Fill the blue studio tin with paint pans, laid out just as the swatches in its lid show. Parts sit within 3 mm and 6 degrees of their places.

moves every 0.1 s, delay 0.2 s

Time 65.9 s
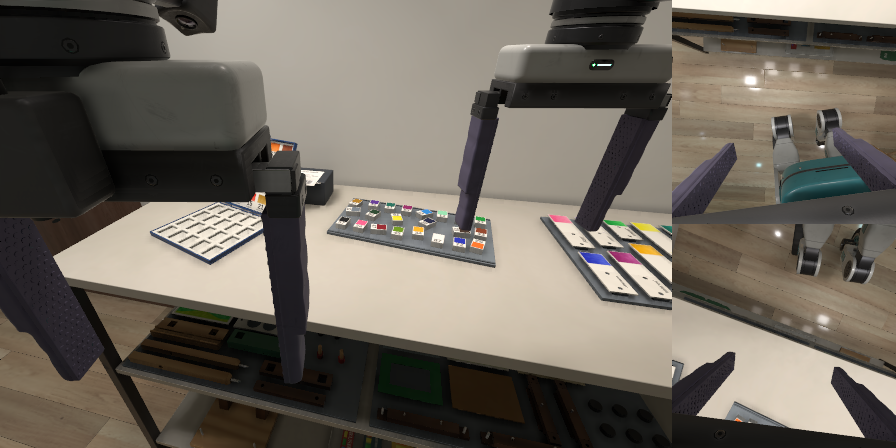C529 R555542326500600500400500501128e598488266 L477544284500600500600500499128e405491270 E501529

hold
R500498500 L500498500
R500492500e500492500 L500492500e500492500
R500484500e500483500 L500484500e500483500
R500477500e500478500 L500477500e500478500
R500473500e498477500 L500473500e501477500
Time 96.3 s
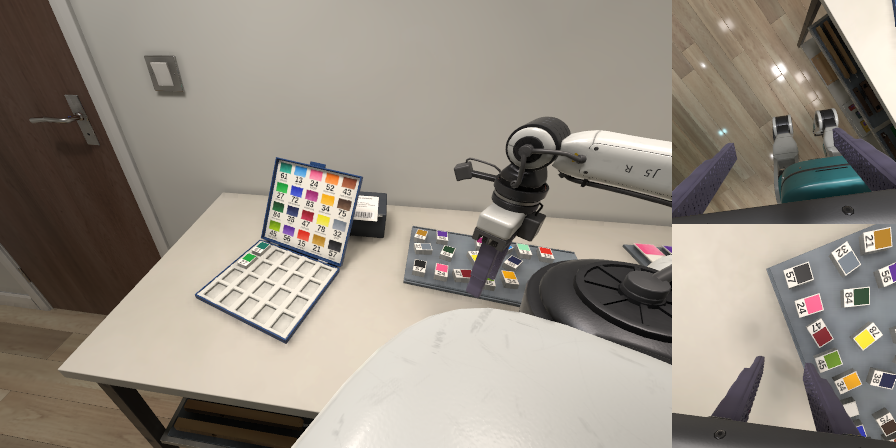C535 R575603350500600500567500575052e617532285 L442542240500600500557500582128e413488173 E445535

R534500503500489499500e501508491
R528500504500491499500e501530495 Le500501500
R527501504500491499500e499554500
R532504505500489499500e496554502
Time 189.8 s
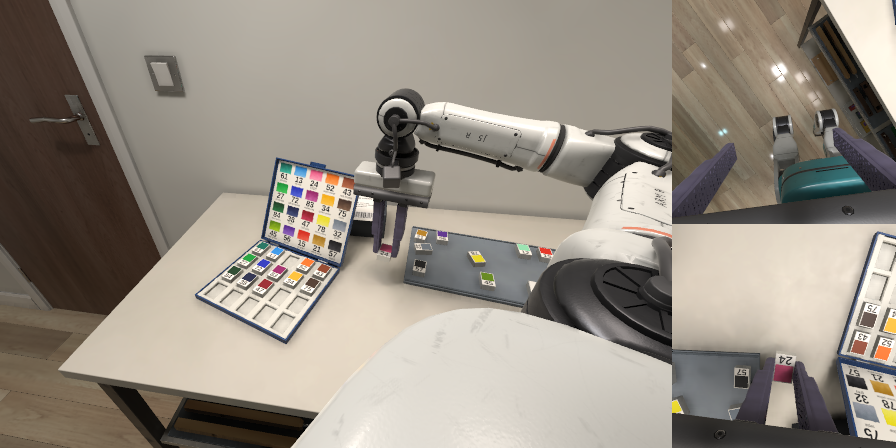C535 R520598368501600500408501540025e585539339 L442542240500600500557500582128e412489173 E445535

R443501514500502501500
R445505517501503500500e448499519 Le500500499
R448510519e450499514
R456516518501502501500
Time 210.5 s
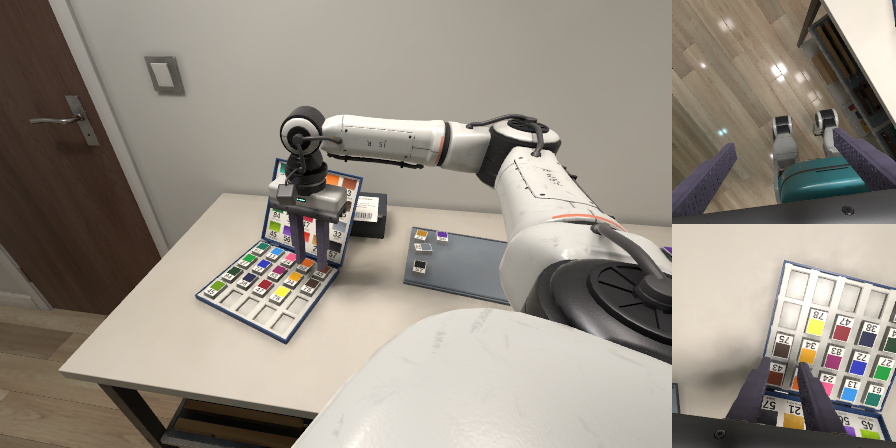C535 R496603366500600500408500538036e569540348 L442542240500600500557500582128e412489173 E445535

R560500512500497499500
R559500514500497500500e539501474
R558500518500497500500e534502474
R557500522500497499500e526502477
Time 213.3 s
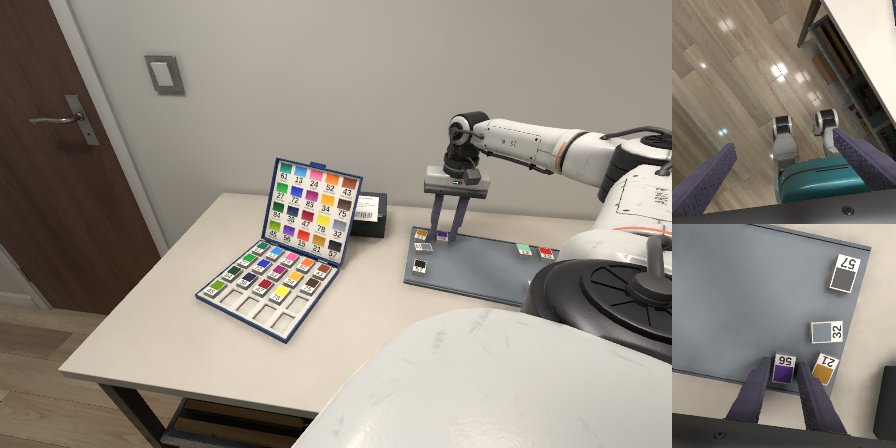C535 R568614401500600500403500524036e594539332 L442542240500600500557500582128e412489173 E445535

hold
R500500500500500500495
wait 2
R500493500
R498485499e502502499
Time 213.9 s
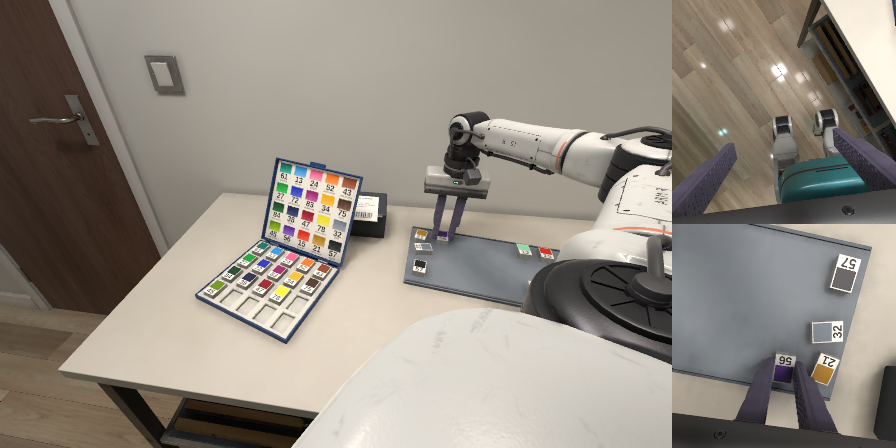C535 R568614401500600500403500524025e594539332 L442542240500600500557500582128e412489173 E445535

R492481496e502503498
R483481491e502502498
R469485481500501500500
R455490472500503500500
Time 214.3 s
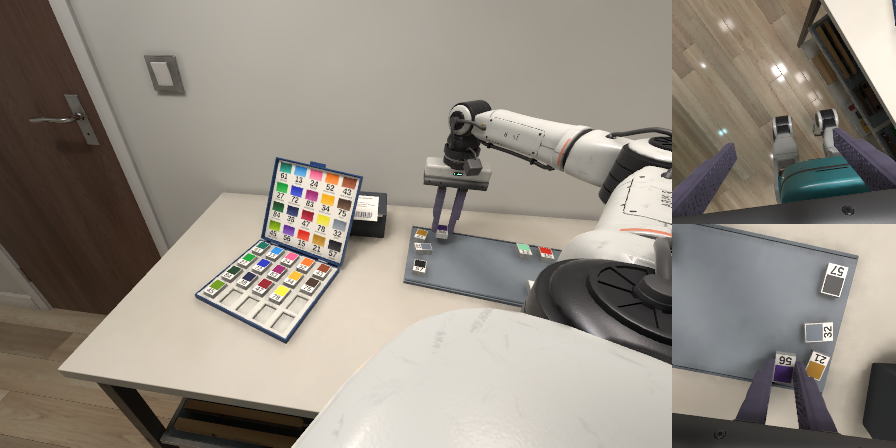C535 R564606399500600500403500524025e595539331 L442542240500600500557500582128e412489173 E445535

R449495466499503500500
R447498463499503501500
R446500462499504501500
R446500463499504501500
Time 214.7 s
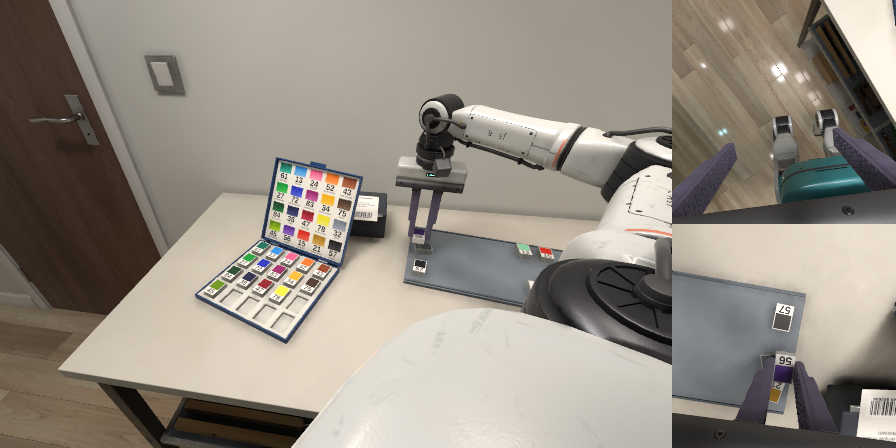C535 R543603386501600501404501528025e595539331 L442542240500600500557500582128e412489173 E445535

R446501463499503501500
R445501464499503501500
R444500466499504500500
R444500468499504500500
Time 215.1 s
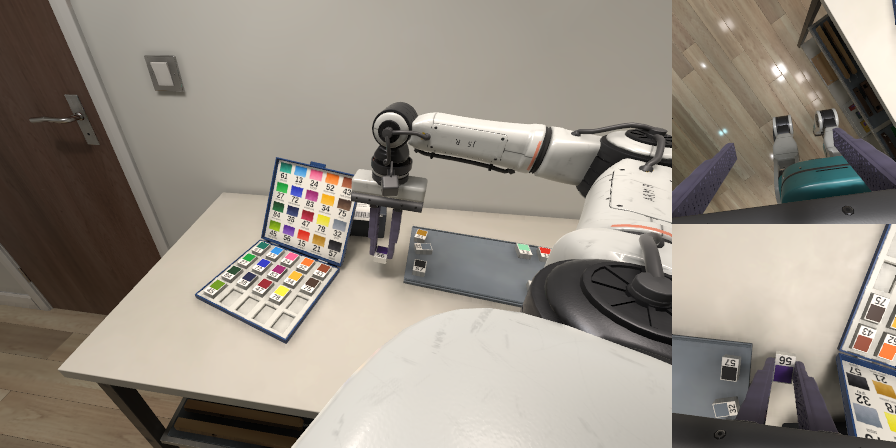C535 R520604370500600501406500533025e587539338 L442542240500600500557500582128e412489173 E445535

R442500472500504501500
R441500475500504501500e452499523 Le500500501
R439500480500503501500
R437500485500503501500
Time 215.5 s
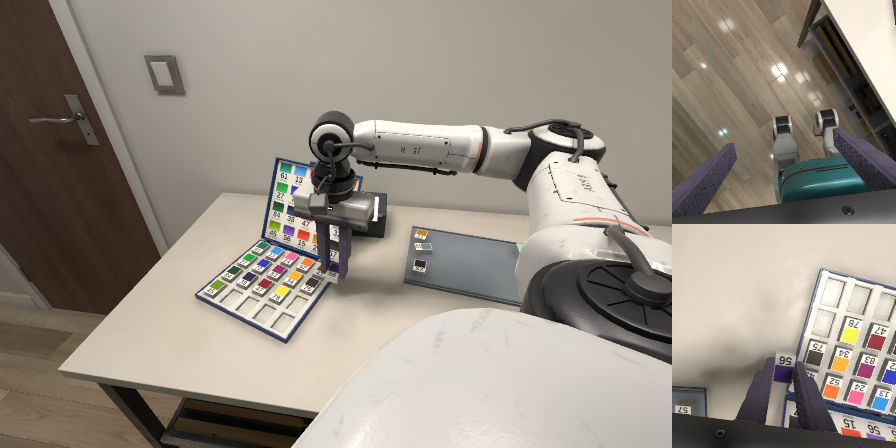C535 R494604357501600500408501539025e568540348 L442542240500600500557500582128e412489173 E445535

R436502490499504501500
R437502496500504501500
R441505502501503501500
R449509506501503501500
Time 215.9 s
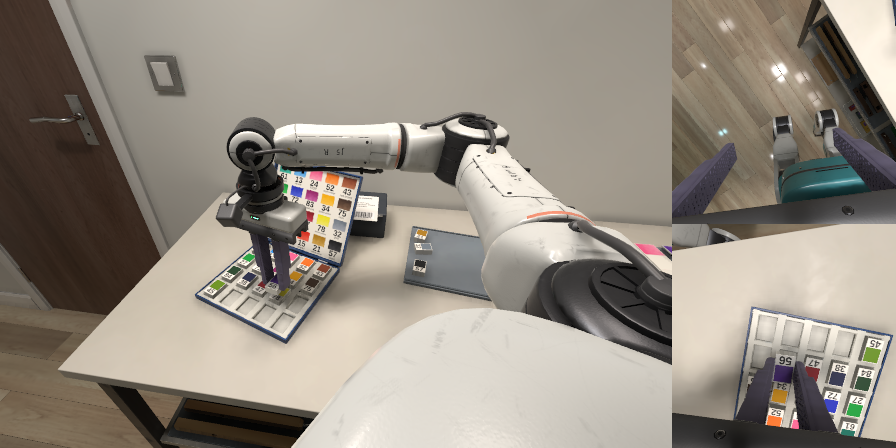C535 R467604352501600499410501544025e541540354 L442542240500600500557500582128e412489173 E445535

R464511506e466501496
R479510505500501501500
R492505504
R499503502
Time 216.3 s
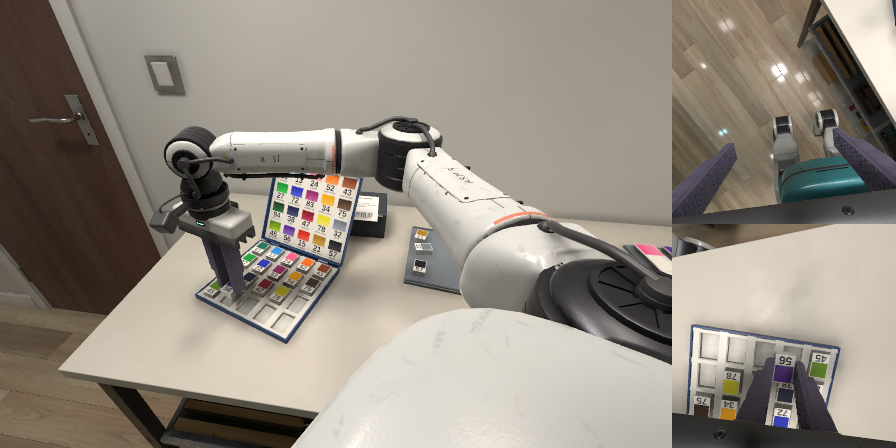C535 R450608354501600500411501546025e525541352 L442542240500600500557500582128e412489173 E445535

hold
hold
hold
hold
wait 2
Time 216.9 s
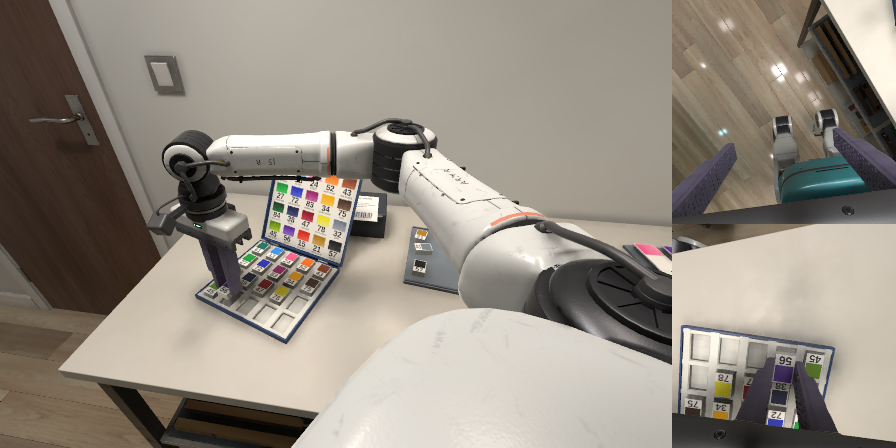C535 R450609355500600500411500547025e525541352 L442542240500600500557500582128e412489173 E445535

hold
R500504500
R500508500
R499511500
R499510500
R499509499
R500507499500500500510
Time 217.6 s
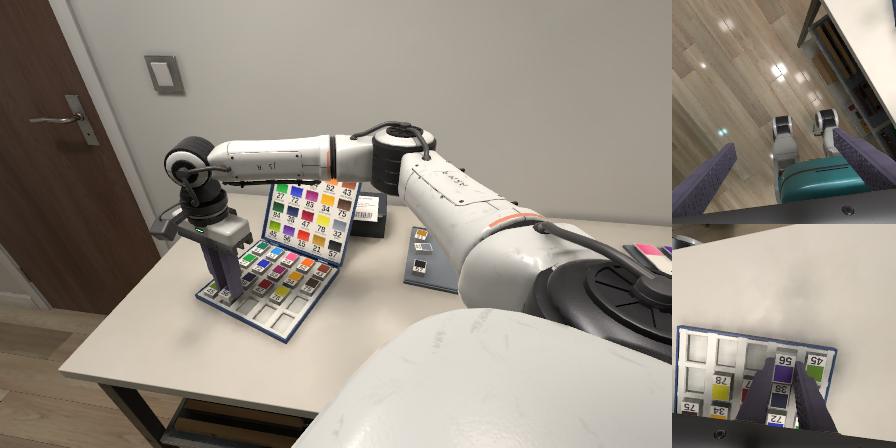C535 R450613355500600500412500547025e524543352 L442542240500600500557500582128e412489173 E445535

R500504500500500500505
hold
hold
hold
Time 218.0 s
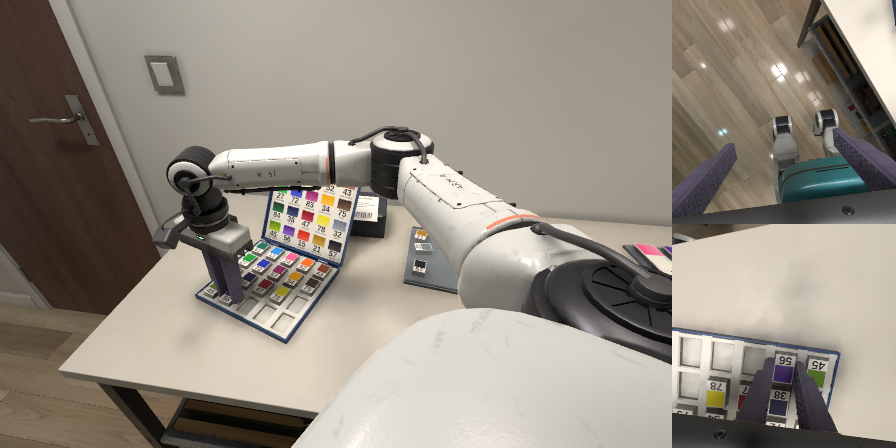C535 R450615355500600500412500547031e524544352 L442542240500600500557500582128e412489173 E445535

hold
R501492500
R503484501500501500500
R514477503500506500500
R527476505500512500506
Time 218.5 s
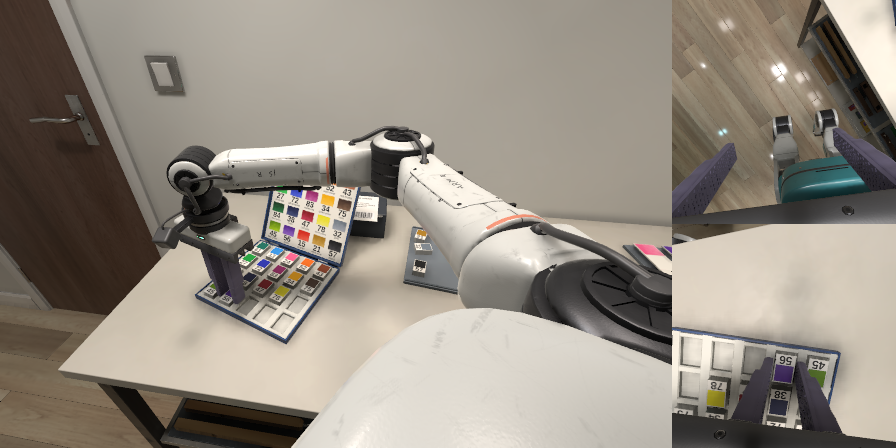C535 R450613355500600500412500547030e525542352 L442542240500600500557500582128e412489173 E445535

R543480508500519500500
R556488509500526500500
R562494510500530500500
R563498511500531499500
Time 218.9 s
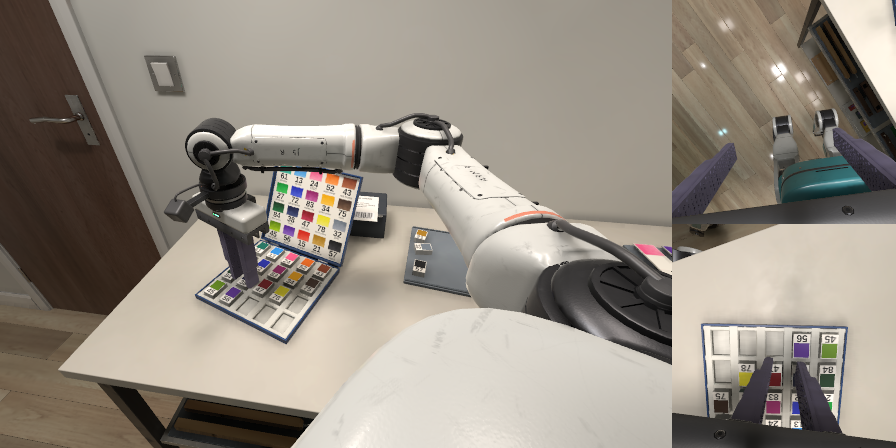C535 R464604357500600500424500565035e543540354 L442542240500600500557500582128e412489173 E445535

R563501511499531499500
R564501511499531499500
R564500511499531499500
R563500511500531499500
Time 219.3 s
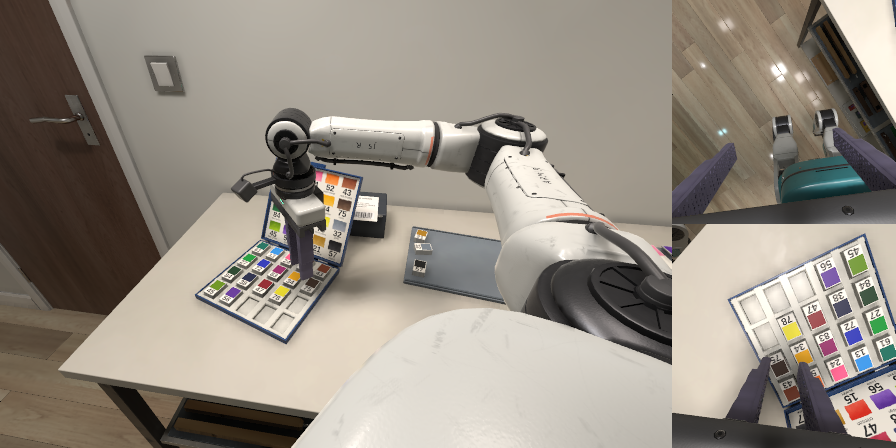C535 R492603362499600500462500593036e569540348 L442542240500600500557500582128e412489173 E445535

R563500511500531499500
R563500512500531500500e544500468
R563500511500531500500e539502467
R563500511500531499500e534502467
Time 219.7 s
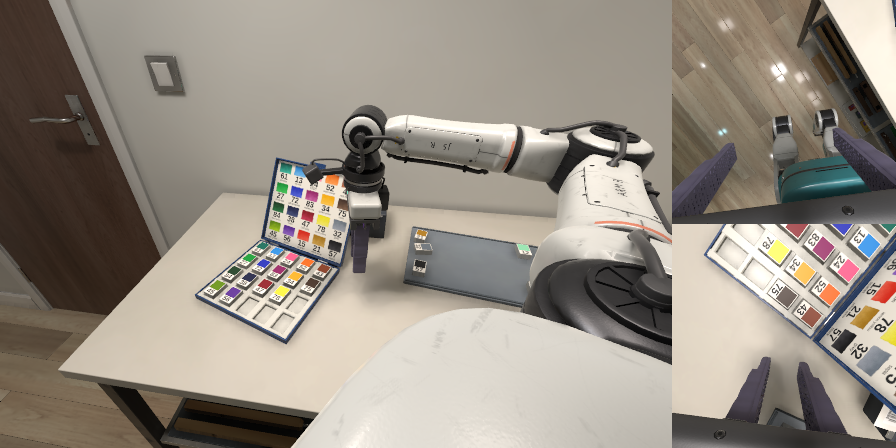C535 R520603367500600500509500600036e591539335 L442542240500600500557500582128e412489173 E445535

R563500511500531499500e530501467
R563500511500531499500e525501468
R564500512500531499500e520501470
R564500512500531500500e516500473
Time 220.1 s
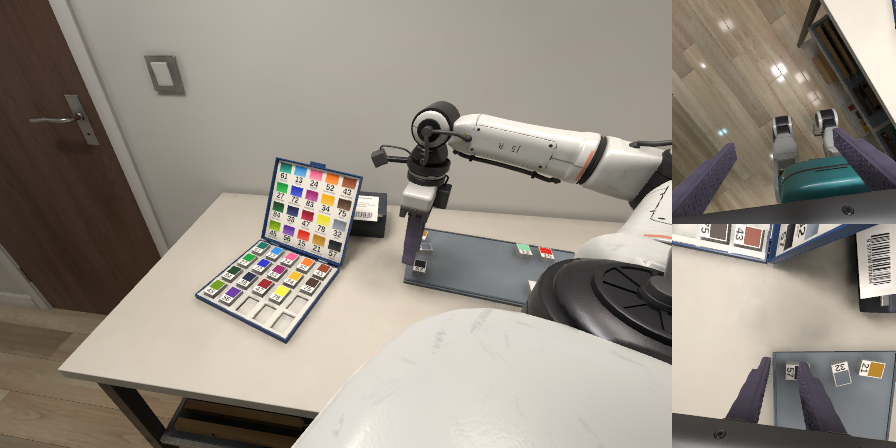C535 R547603372500600500554500584036e604540320 L442542240500600500557500582128e412489173 E445535

R563500511500531500500e513500477
R563500511500530499500e509500482
R563500511500530499500e506500487
R563500512500531499500e504499491
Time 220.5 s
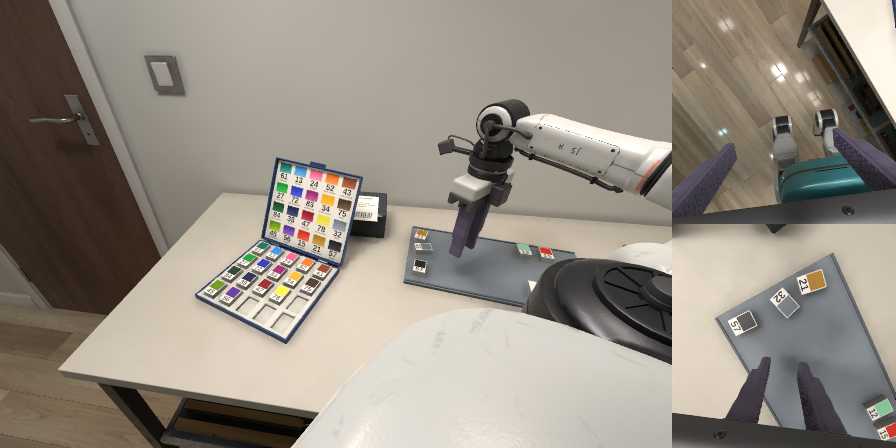C535 R575603376499600500586501550036e610540309 L442542240500600500557500582128e412489173 E445535

R563501512500531499500e502499496
R562502511501531499500e500499501
R557505511501529499500e498500505
R550508510500527499500e496500510
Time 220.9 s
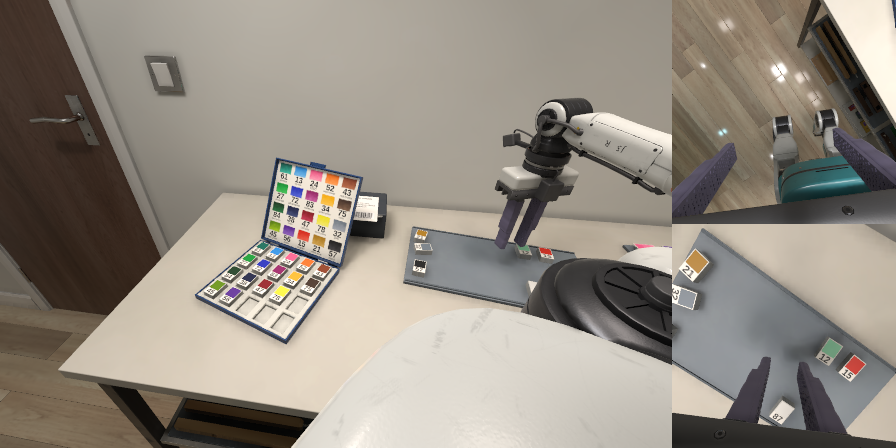C535 R603603381499600499600501506036e611540307 L442542240500600500557500582128e412489173 E445535

R536509507500520499500e494500510
R521508505501512498500e498501506
R508505503501505498500e499501503
R501502502e499503502
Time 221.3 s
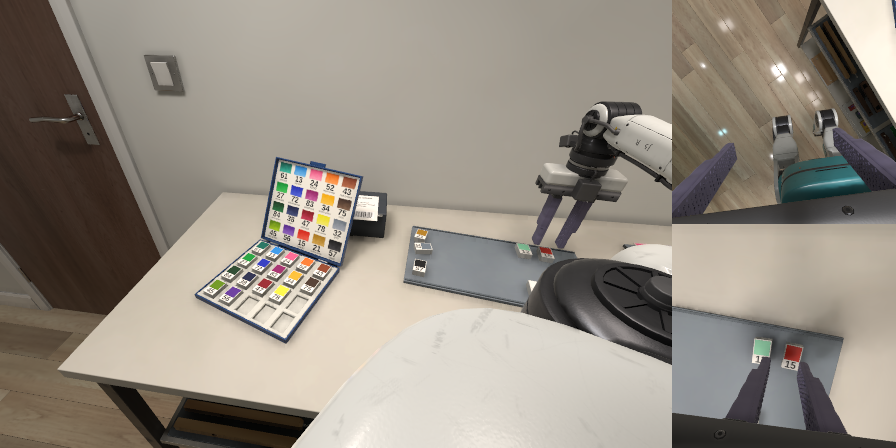C535 R622606384499600499595501470036e609540311 L442542240500600500557500582128e412489173 E445535

Re500501501
R500500501500500500500
R500500500
hold
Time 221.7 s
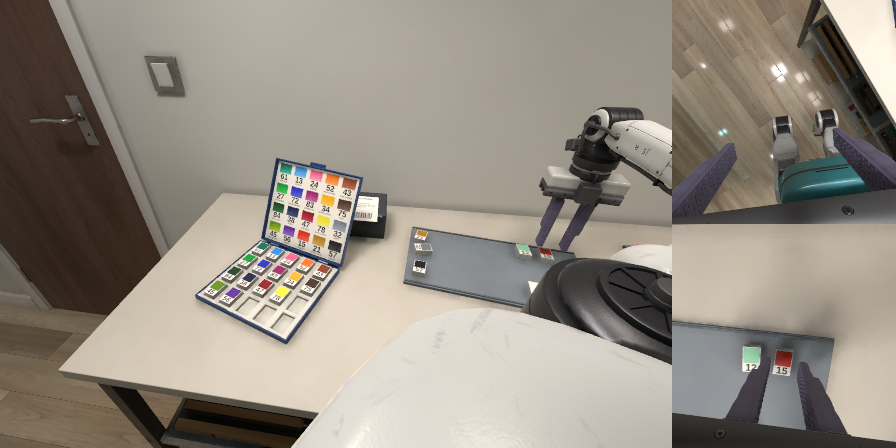C535 R623607385500600500595500468036e609541311 L442542240500600500557500582128e412489173 E445535

hold
hold
R500505500
R499511499
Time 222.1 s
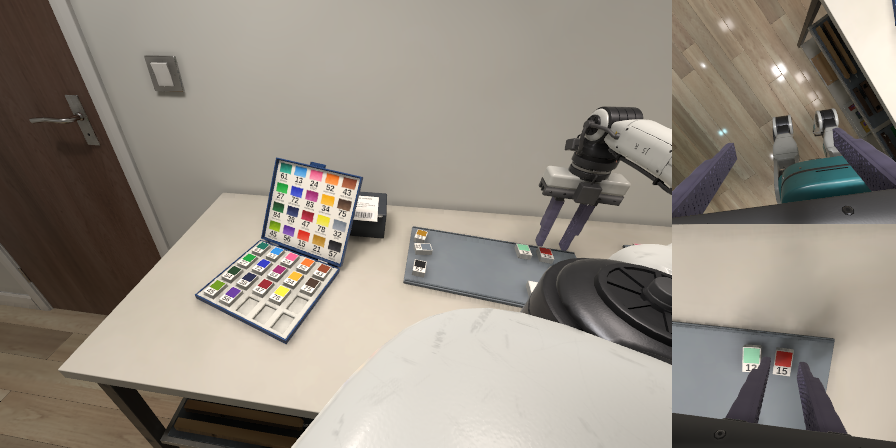C535 R623607385500600500595500468036e609541311 L442542240500600500557500582128e412489173 E445535

R499513499
R500512500
R500509501
R500506500
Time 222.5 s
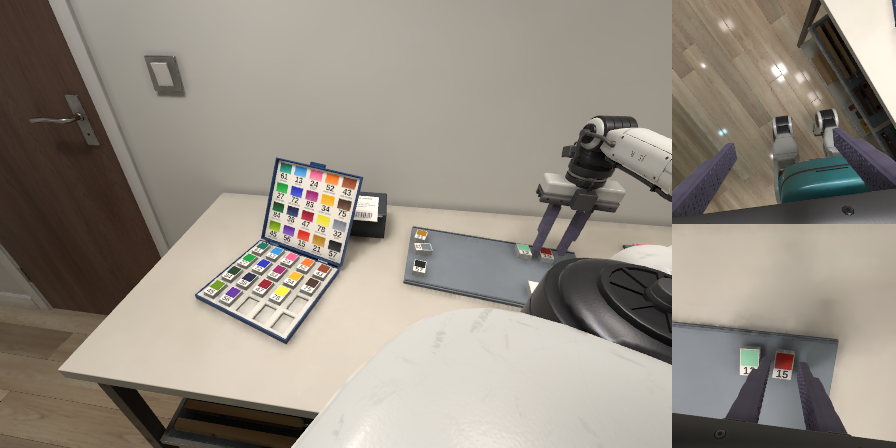C535 R623612385500600500595500468036e609542311 L442542240500600500557500582128e412489173 E445535

hold
hold
R500500500500500500486
hold
hold
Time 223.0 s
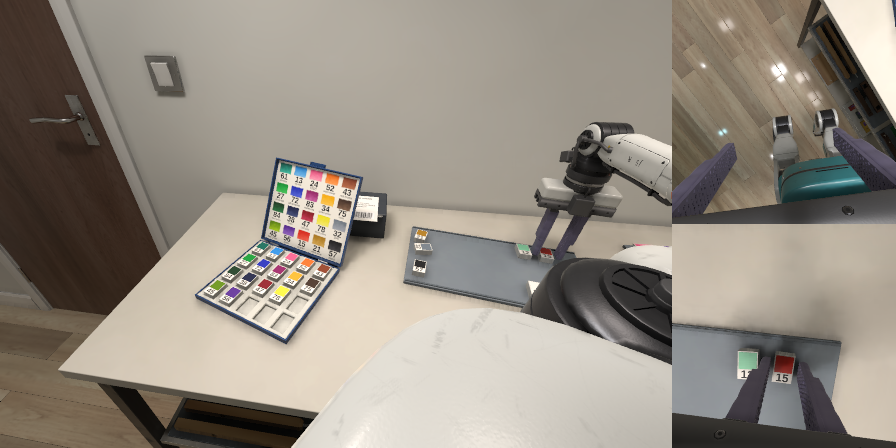C535 R623614385500600500595500468036e609543311 L442542240500600500557500582128e412489173 E445535

hold
R500500500500500500494
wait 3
R500493500
R499486500
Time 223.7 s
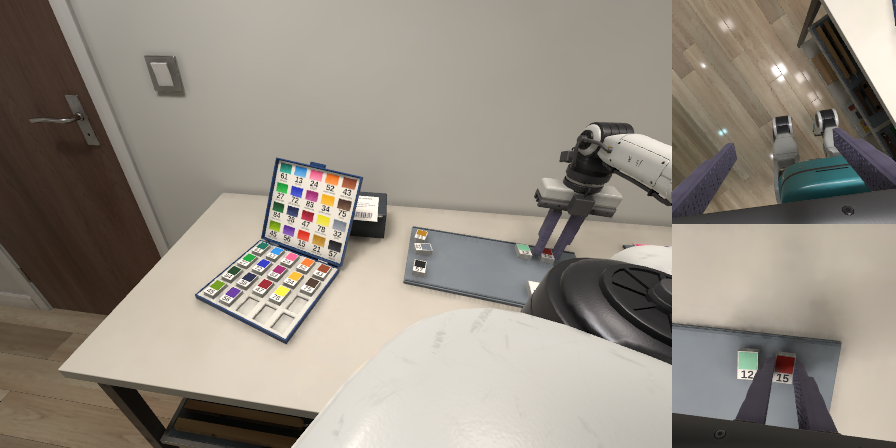C535 R623614385500600500595500468025e609543311 L442542240500600500557500582128e412489173 E445535

R492482498
R483482496
R467485493500501500500e505497490
R452489490e505501489
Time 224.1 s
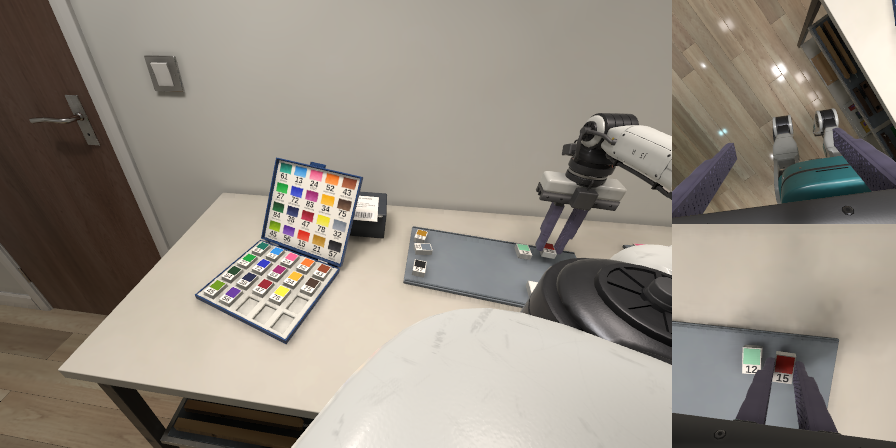C535 R620608384500600500595500468025e610540309 L442542240500600500557500582128e412489173 E445535

R443494488500501500500e503503493
R439498487499502501500
R437500486499502501500
R437500486499502501500
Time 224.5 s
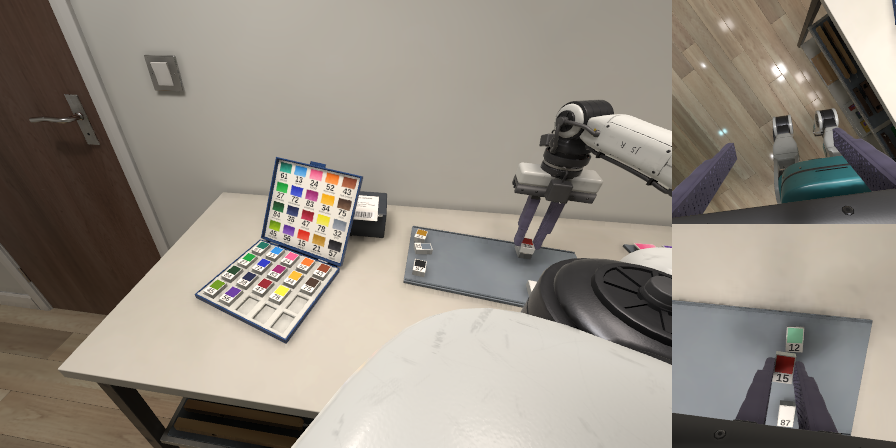C535 R600604380501600501594499466025e612540306 L442542240500600500557500582128e412489173 E445535

R437500487e494502511
R438501487500502501500e493504515
R438501487500502501500e490502520
R438500487499502501500e486499526
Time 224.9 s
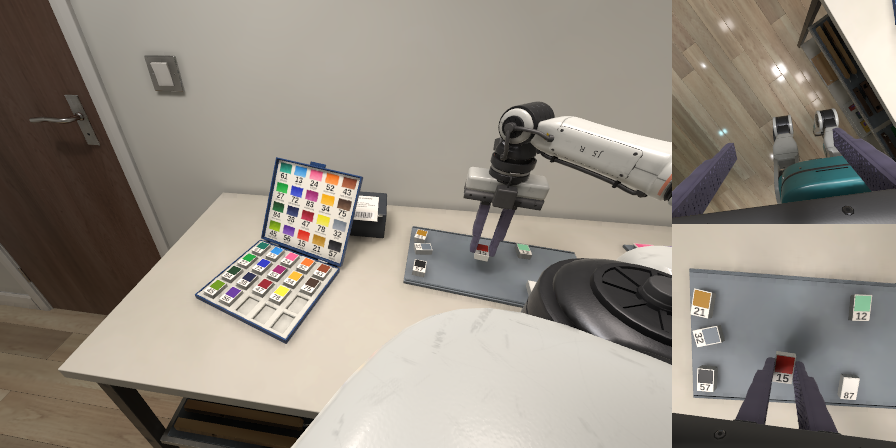C535 R572604374501600500593499463025e610540310 L442542240500600500557500582128e412489173 E445535

R438500487e482499529
R438500487500501501500e479500531
R439500487500502501500e474500533
R439500486
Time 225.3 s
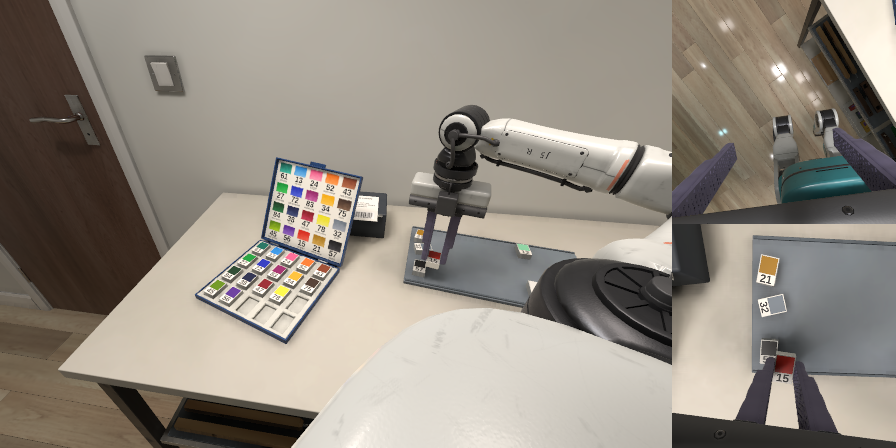C535 R545604368501600500592499461025e602540323 L442542240500600500557500582128e412489173 E445535

R439500487500502501500
R439500487500502501500
R438500487500502501500
R438500487500502500500
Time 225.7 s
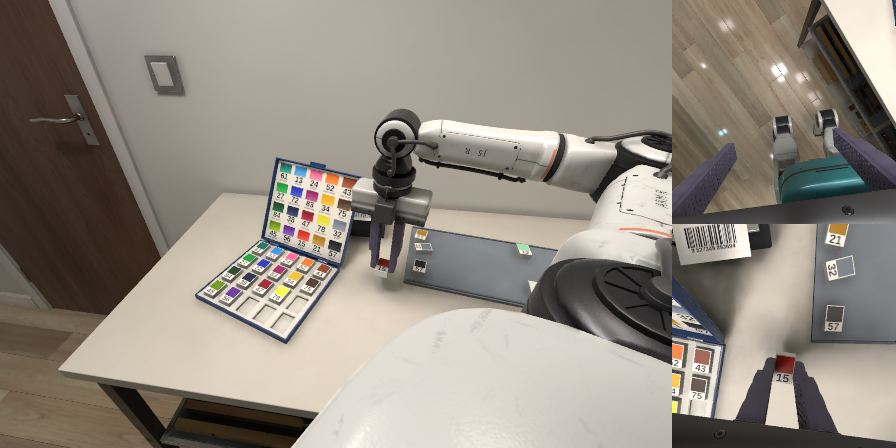C535 R519604363501600500591500459025e586539338 L442542240500600500557500582128e412489173 E445535

R439500487
R439500487500502501500
R439500487e445498517
R440502487500501501500e443498512
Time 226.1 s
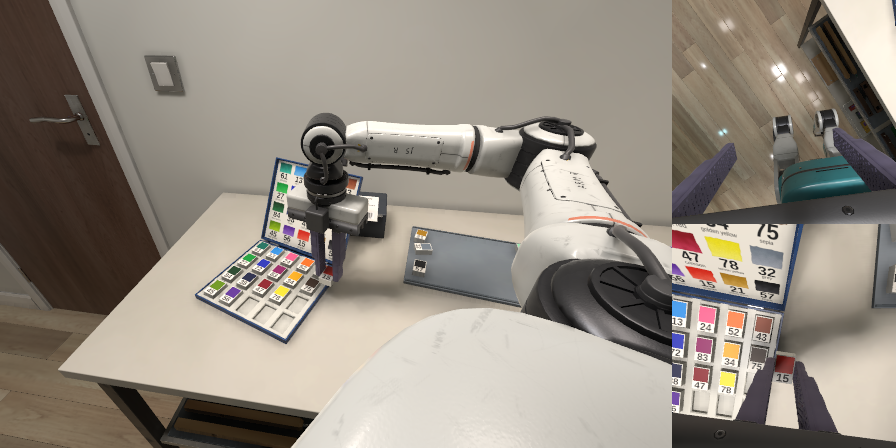C535 R492604357501600500590499456025e563540350 L442542240500600500557500582128e412489173 E445535

R444506488500501501500e447500507
R452509490500502501500e454502503
R467510493
R481509496
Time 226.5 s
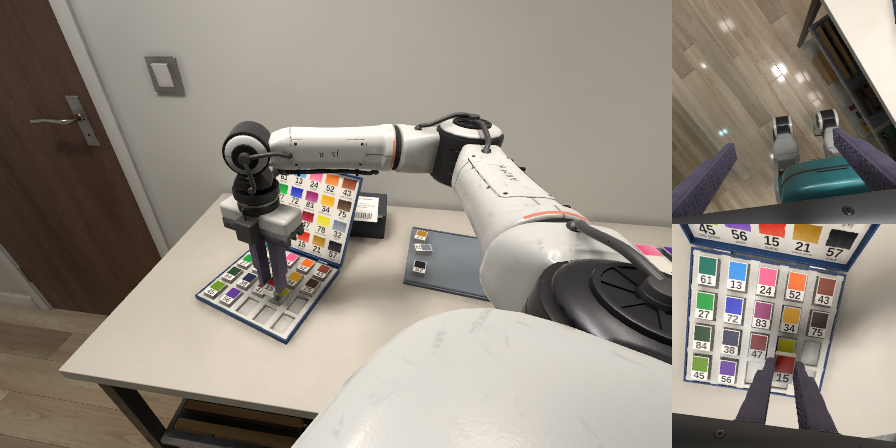C535 R467606351501600499589499454025e539540354 L442542240500600500557500582128e412489173 E445535

R492505499
R498501500
hold
hold
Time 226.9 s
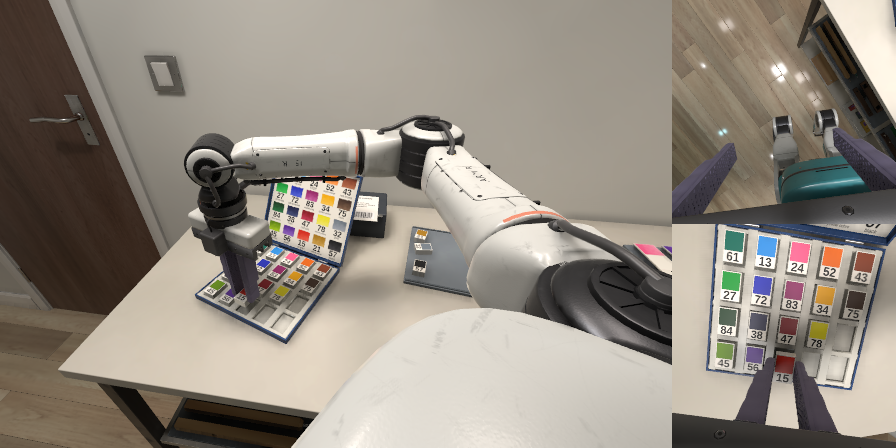C535 R459609350500600500588500453025e534540353 L442542240500600500557500582128e412489173 E445535

R500505500
R500509500
R500511500
R499510500
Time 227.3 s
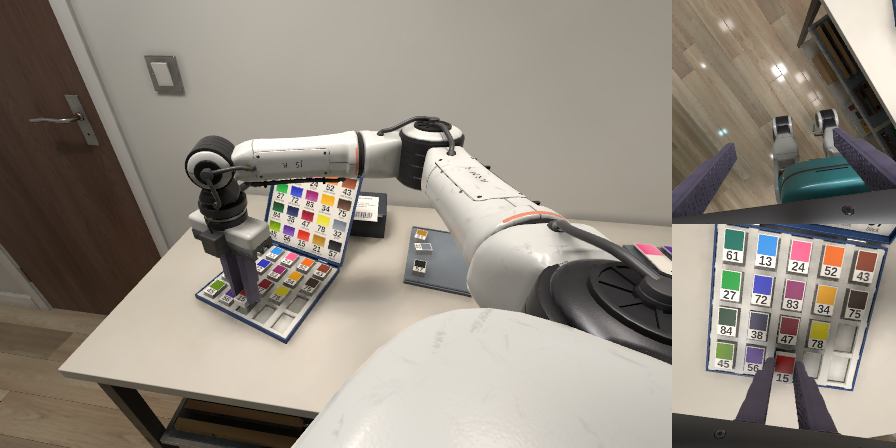C535 R459611350500600500588500453025e534541353 L442542240500600500557500582128e412489173 E445535

R500509500
R500507500500500500510
R500504500500500500505
hold
